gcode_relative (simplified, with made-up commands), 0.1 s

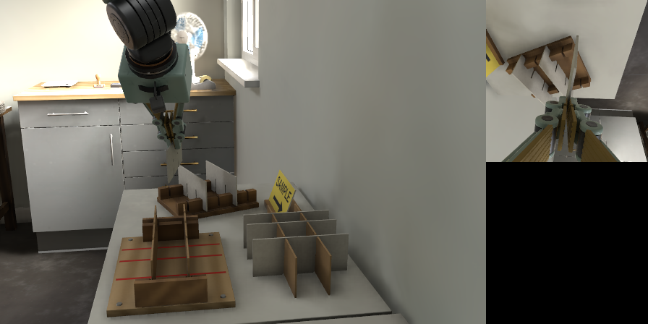R 757 350 189, 12 66 -74, -98 18 0, 2. Base. Camera 757 -773 433, 13 96 -26, 99 -13 -1

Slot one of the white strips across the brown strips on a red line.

G91 G1 X-1.9 Y-10.7 Z0.0 A0.0 B0.0 C-4.8 S0.0
